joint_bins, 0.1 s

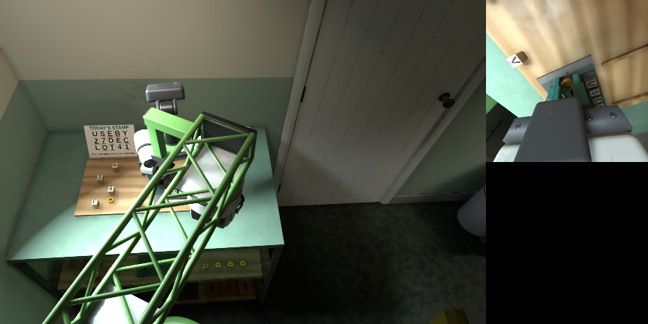R joints -5 71 -103 126 67 -91 29, 522 374 86, 0 -1 -100, 97 25 0, 24. Torso joints 500. Base. Camera -98 -224 1266, 57 21 -79, 41 -91 6

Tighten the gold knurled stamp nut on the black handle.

129 121 132 127 125 121 169 38 128 128 128 128
